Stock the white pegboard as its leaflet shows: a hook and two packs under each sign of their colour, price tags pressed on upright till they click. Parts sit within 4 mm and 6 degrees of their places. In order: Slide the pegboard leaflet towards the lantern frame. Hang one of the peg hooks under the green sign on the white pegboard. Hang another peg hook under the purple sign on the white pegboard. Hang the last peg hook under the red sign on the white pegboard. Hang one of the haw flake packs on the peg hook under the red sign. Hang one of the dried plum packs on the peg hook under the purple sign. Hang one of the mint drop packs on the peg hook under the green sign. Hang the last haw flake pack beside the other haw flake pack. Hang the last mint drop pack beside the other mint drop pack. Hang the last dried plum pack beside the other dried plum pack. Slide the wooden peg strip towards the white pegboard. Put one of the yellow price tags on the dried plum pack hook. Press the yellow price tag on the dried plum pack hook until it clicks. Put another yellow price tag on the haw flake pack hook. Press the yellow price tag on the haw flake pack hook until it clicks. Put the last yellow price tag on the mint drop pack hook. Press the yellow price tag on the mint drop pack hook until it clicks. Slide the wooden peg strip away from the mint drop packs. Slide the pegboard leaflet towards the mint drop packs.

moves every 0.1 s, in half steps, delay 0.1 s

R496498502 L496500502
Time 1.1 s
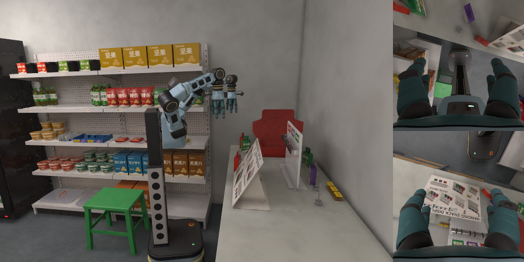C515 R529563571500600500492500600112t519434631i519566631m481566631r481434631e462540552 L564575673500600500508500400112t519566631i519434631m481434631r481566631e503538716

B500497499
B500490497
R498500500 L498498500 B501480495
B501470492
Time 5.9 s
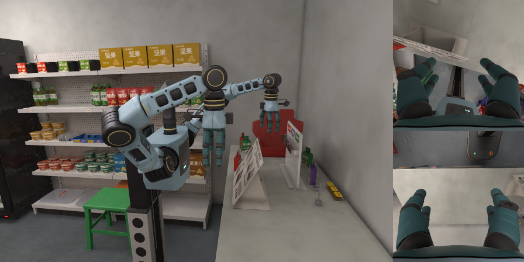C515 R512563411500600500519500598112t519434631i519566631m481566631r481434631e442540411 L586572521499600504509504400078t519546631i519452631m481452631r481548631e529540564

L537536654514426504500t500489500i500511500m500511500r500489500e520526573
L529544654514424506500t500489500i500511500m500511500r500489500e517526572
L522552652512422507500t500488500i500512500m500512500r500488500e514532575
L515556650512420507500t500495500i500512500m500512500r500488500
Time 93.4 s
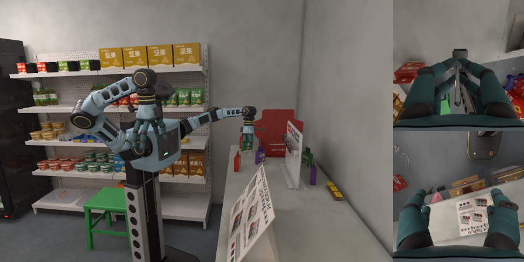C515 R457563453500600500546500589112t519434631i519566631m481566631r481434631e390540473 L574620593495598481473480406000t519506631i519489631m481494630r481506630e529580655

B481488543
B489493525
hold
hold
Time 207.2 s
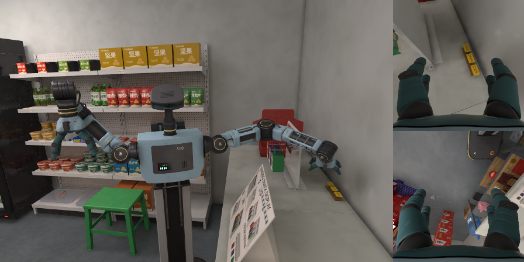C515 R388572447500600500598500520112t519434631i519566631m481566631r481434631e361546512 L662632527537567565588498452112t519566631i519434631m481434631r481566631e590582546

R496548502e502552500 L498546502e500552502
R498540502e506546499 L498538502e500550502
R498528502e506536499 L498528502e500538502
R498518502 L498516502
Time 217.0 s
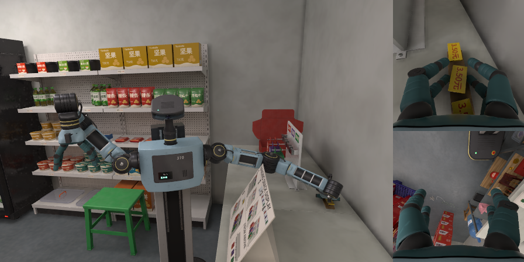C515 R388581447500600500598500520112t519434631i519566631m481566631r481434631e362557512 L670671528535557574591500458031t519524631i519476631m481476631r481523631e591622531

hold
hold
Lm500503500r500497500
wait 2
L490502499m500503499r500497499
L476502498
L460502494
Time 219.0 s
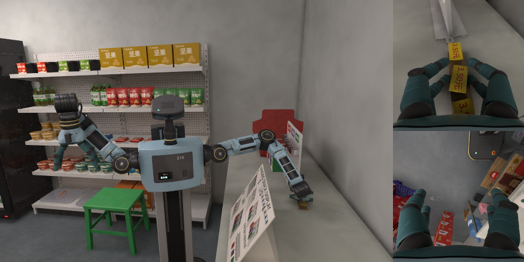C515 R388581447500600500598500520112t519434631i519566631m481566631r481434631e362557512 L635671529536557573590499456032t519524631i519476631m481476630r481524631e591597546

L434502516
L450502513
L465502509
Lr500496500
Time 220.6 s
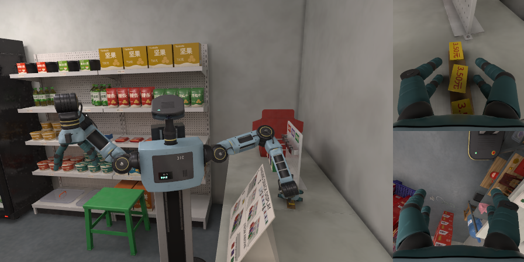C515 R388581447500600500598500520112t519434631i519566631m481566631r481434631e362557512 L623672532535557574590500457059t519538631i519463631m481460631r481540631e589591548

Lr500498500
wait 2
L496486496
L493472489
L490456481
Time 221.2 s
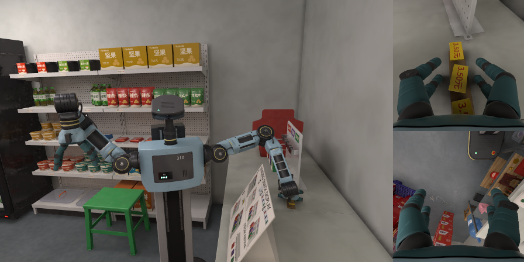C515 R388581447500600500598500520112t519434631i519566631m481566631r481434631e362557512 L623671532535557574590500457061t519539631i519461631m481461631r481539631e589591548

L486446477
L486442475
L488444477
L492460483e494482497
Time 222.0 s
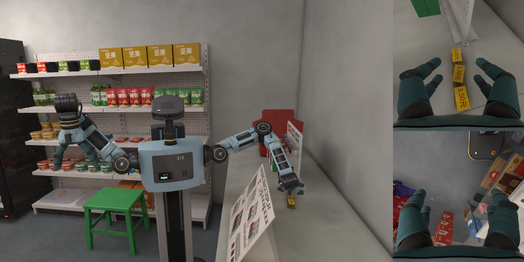C515 R388581447500600500598500520112t519434631i519566631m481566631r481434631e362558512 L620658525535558574590500457061t519539631i519461631m481461631r481539631e587586548

L500484496487496507500t500490500i500510500m500511500r500489500e491480507
L501472488473494511500t500492499i500512499m500512499r500488499e478456516
L502462482456490518500t500497500i500504500m500504500r500497500
L500466480443488523500t500496500i500504500m500505500r500496500
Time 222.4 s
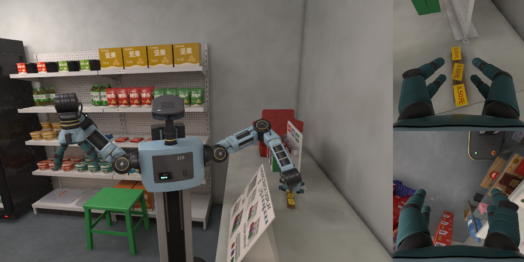C515 R388581447500600500598500520112t519434631i519566631m481566631r481434631e362557512 L620656524531565569591500459046t519531631i519469631m481469631r481531631e586583550

L498474482433486526500t500487498i500517496m500518496r500482496
L498484484427484527500t500496500i500503500m500503500r500497500
L495492485427484525500t500490498i500515497m500515497r500485497e460500580
L493496485429484523500t500505501i500494501m500493501r500507501e464516579
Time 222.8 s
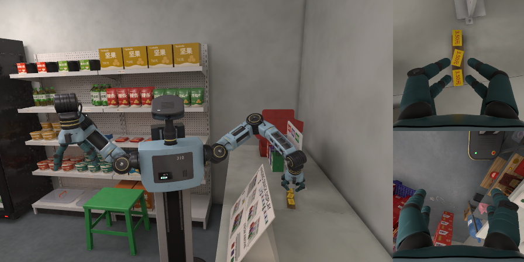C515 R388581447500600500598500520112t519434631i519566631m481566631r481434631e362557512 L620652520517587546594500465029t519523630i519478629m481479630r481521630e579577559

L491500485438486518500i500494501m500494501r500506501e469522567
L491502485448488515500t500506501
L491504487463492510500
L493502489475496508500
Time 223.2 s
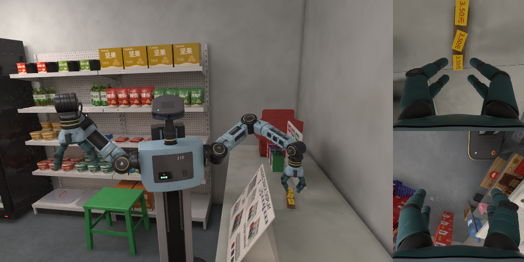C515 R388581448500600500598500520112t519434631i519566631m481566631r481434631e362557512 L618653517502600509597500474038t519528631i519473631m481473631r481527631e574579571

L494502495485498505500
L496500498
hold
hold
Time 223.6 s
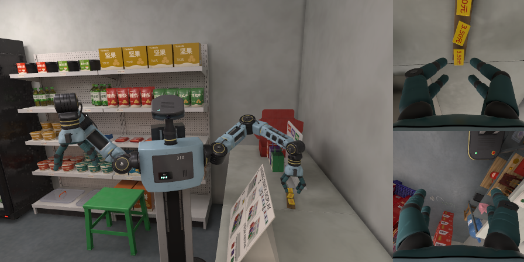C515 R388581447500600500598500520112t519434631i519566631m481566631r481434631e362557512 L617653515499600500597501475040t519528631i519472631m481472631r481528631e572581574

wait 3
L500520502500500498500
L500544502
L500564502
L500570502500498498500
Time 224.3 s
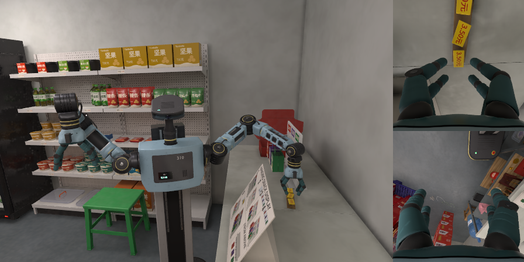C515 R388581448500600500598500520112t519434631i519566631m481566631r481434631e362557512 L617657515500600500597500475040t519528631i519472631m481472631r481528631e573581574

L500562502
L498552502
L498534502500500498500
L498522502
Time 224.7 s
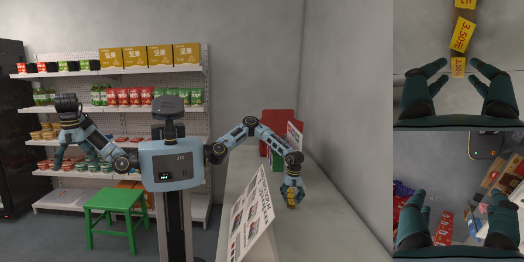C515 R388581447500600500598500520112t519434631i519566631m481566631r481434631e362557512 L618668515500600500597500476040t519528631i519472631m481472631r481528631e575583572

hold
hold
L500500500
hold
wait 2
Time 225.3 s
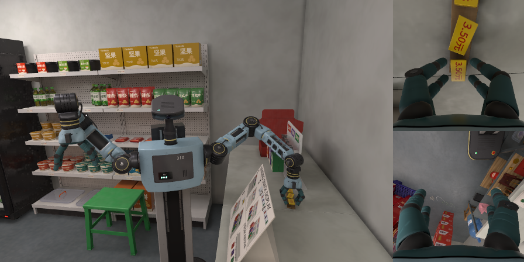C515 R388581447500600500598500520112t519434631i519566631m481566631r481434631e362557512 L618670516501600500597499476040t519528631i519472631m481472631r481528631e576583571

hold
Lt500495500i500504500m500505500r500495500
hold
Lt500495500i500504500r500495500
Lt500495500i500504500m500505500r500495500
Lt500495500i500504500m500505500r500495500
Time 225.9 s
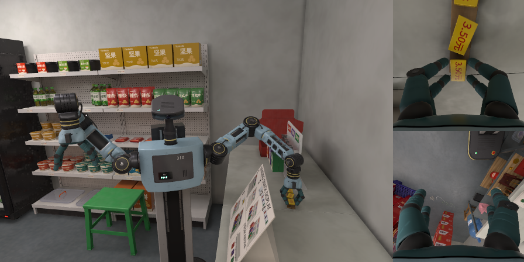C515 R388581447500600500598500520112t519434631i519566631m481566631r481434631e362557512 L618670516501600500597499476032t519523631i519476631m481476631r481524631e576583571

Lt500495500i500504500r500495500
Lt500498500i500504500m500499500r500499500
Lt500497499i500505499m500506498r500494498
Lt500493497i500511496m500512496r500488496
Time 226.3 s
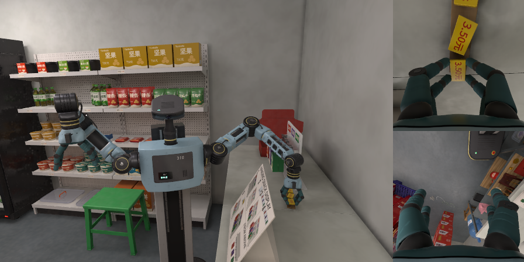C515 R388581447500600500598500520112t519434631i519566631m481566631r481434631e362557512 L618670516501600500597499476025t519520631i519478631m481479631r481521631e576583571

Lt500490496i500516494m500518494r500483494
L498492500
L498480500
L498466500e491498509
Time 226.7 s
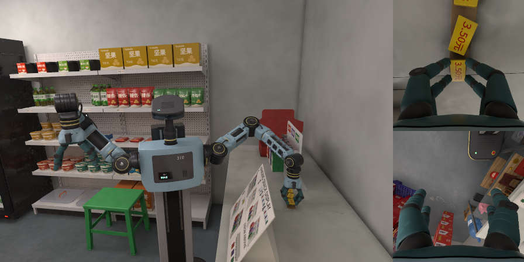C515 R388581447500600500598500520112t519434631i519566631m481566631r481434631e362557512 L618670516501600500597499476023t519518630i519479630m481480631r481519631e576583571

L498456500e491500511
L498460502e491498509
L498474502
hold
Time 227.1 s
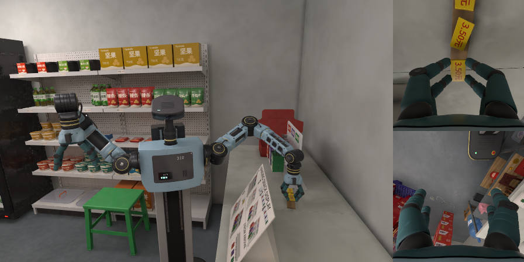C515 R388581447500600500598500520112t519434631i519566631m481566631r481434631e362557512 L618664515501600500597499476023t519518630i519479630m481480631r481519631e574583573

L498496500
hold
hold
L496474496
L491448491500504496500
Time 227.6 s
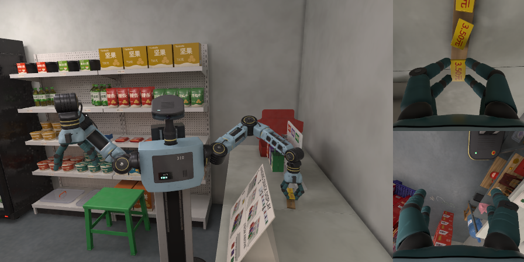C515 R388581447500600500598500520112t519434631i519566631m481566631r481434631e362557512 L617662515501600500597499476023t519518630i519479630m481480631r481519631e574582573

L488414479497508490500
L487394469494514481500
L490380455491520473500
L494374443489526467500e481488512
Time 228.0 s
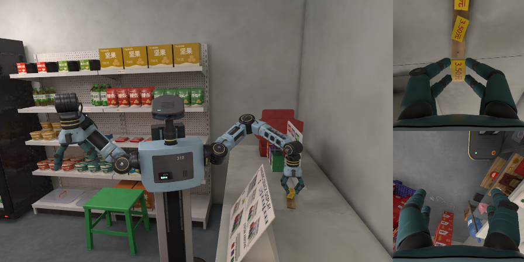C515 R388581447500600500598500520112t519434631i519566631m481566631r481434631e362557512 L616653513504600499596496474023t519518630i519479630m481480631r481519631e571580575

L498382438487528465500
L502398438485528464500
L504418444485524470500
L505436452486520475500
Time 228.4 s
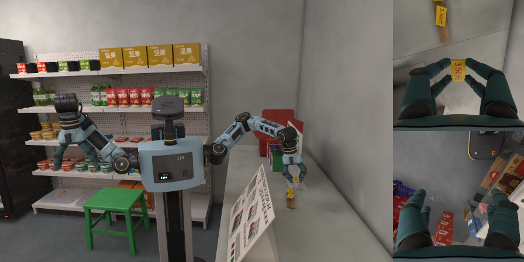C515 R388581448500600500598500520112t519434631i519566631m481566631r481434631e362558512 L616633504522597491589476461023t519518630i519479630m481480631r481519631e568578576

L504456464490514483500
L502472476493510487500
L501486488
hold
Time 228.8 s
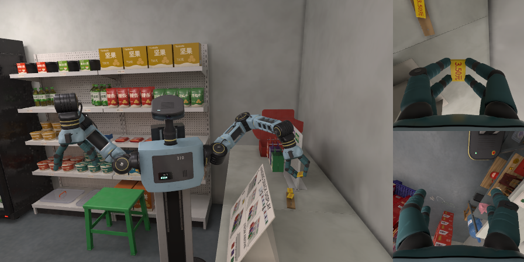C515 R388581447500600500598500520112t519434631i519566631m481566631r481434631e362558512 L617622495534592481579461454023t519518630i519479630m481480631r481519631e569577576

hold
L498498500498500500500
hold
hold
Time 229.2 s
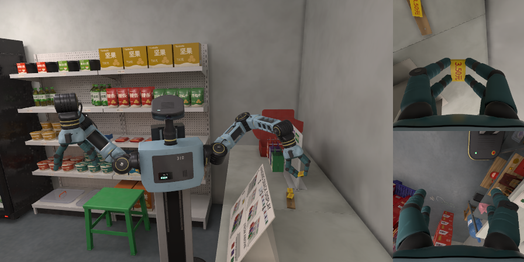C515 R388581447500600500598500520112t519434631i519566631m481566631r481434631e362558512 L617621494535591480578459453023t519518630i519479630m481480631r481519631e569577576

B500499503
B500496513
B501491527
B502485541
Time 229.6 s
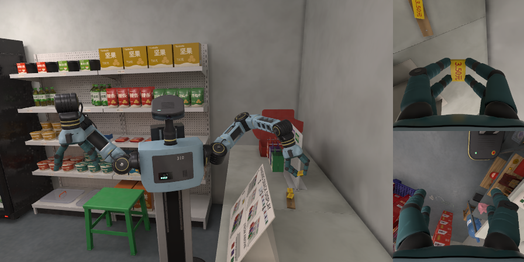C515 R390581446500600500598500522112t519434631i519566631m481566631r481434631e362558510 L617621498536591480580459455023t519518630i519479630m481480631r481519631e568578577

B503481553
B503478564
L498498500 B504476571
B504474576
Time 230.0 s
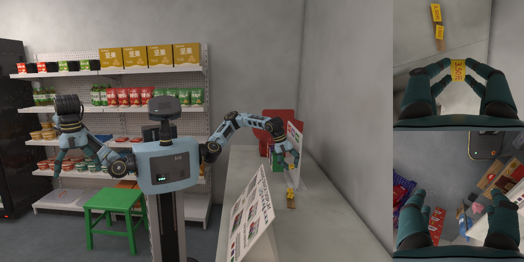C515 R398581432500600500593500537112t519434631i519566631m481566631r481434631e360558494 L614621520539591486586459468023t519518630i519479630m481480631r481519631e554578589

B504473578
B504473577
B504475573
B504478566
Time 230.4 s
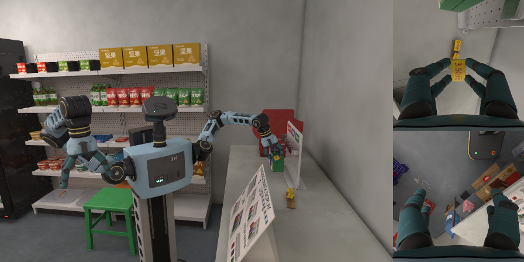C515 R412581416500600500582500557112t519434631i519566631m481566631r481434631e363558468 L604621549541591495590459488023t519518630i519479630m481480631r481519631e531578604

B503481556
B502484544
B501489531
B501494517
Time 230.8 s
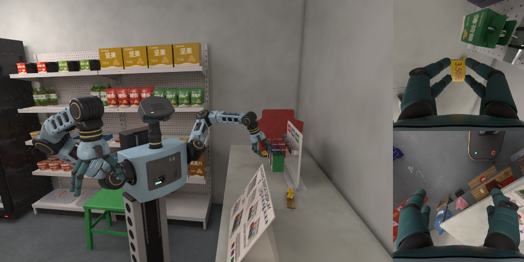C515 R425581407500600500573500569112t519434631i519566631m481566631r481434631e368558449 L594621568541591501591459502023t519518630i519479630m481480631r481519631e511578611

B500497509
B498496514
B496492527
B494488541
